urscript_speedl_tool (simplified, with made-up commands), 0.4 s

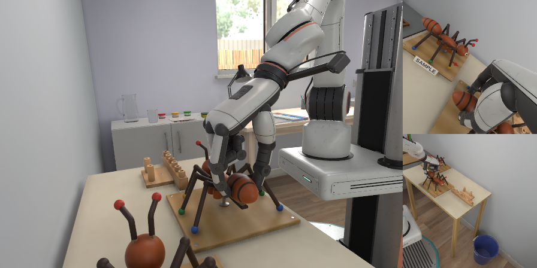R 64 188 420, 1 100 0, -93 1 -36, 25, tips 21 35 176, 22 99 178, 9 64 89, -14 61 79, -31 59 72. Base. Camera 992, -1 21 98, 100 5 0

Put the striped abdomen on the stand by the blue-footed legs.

speedl(in_tool([0.000, -0.002, 0.013, 0.00, 0.00, 0.00]), a=5)
rq_move(236)
set_thumb([0.000, 0.000, 0.000])
set_index([0.000, 0.000, 0.000])
set_middle([0.000, 0.000, 0.000])
set_ring([0.000, 0.000, 0.000])
set_little([0.000, 0.000, 0.000])
set_base([0.000, 0.000, 0.000])
